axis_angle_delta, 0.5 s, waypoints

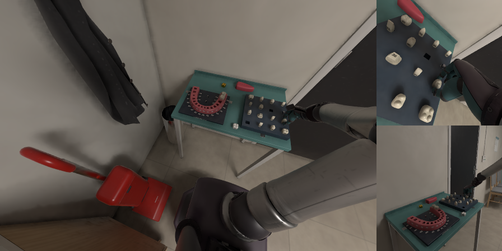R 585 -195 844, 0 0 -100, 100 1 0, 12, tips 15 28 125, 15 65 126, 7 43 74, -10 40 66, -21 39 59. Base. Camera 8 177 1416, 52 19 -83, 34 -94 0

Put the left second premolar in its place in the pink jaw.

position: -0.1 2.3 6.4; rotation: 0.01 0.04 1.00 4.3; gripper: 0.0; thumb: 0.0 1.0 -0.2; index: 0.2 -1.1 -0.3; middle: 0.0 0.0 -0.4; ring: 0.0 0.0 -0.4; little: 0.0 0.0 -0.3
base: 0.0 0.0 0.0
